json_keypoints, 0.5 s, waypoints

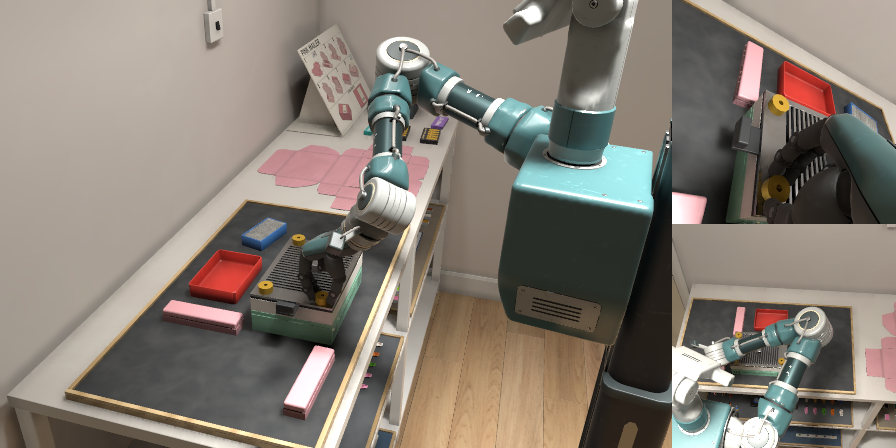R 406 24 110, 1 0 -100, 98 -21 1, 18, tips 15 29 124, 24 61 125, 6 62 125, -10 40 61, -21 39 55. Base. Camera 20 855 743, 35 -81 -48, -91 -41 2
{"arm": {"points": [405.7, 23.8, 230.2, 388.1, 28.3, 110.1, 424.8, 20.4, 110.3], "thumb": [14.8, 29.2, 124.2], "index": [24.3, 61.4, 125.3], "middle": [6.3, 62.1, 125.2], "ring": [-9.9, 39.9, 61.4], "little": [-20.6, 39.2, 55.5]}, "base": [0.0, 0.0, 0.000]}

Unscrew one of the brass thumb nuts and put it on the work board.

{"arm": {"points": [406.6, 23.1, 231.9, 396.0, 20.0, 111.9, 417.5, 27.5, 112.0], "thumb": [16.7, 47.6, 118.4], "index": [22.9, 53.0, 122.4], "middle": [6.0, 53.6, 121.9], "ring": [-9.9, 40.9, 58.0], "little": [-21.0, 40.2, 52.0]}, "base": [-0.2, -0.2, 0.000]}
